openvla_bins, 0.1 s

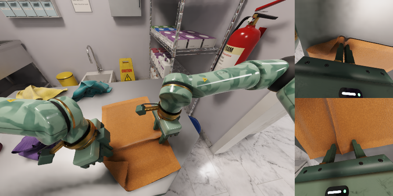R 45 140 384, -14 76 63, -30 -64 71, 49. L -131 183 335, 22 69 70, -30 -63 72, 6. Base. Head -10 42. Camera 1217, 0 -74 -67

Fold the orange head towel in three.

128 128 128 128 128 128 112 128 128 128 128 128 128 17 128 128 128 128 128
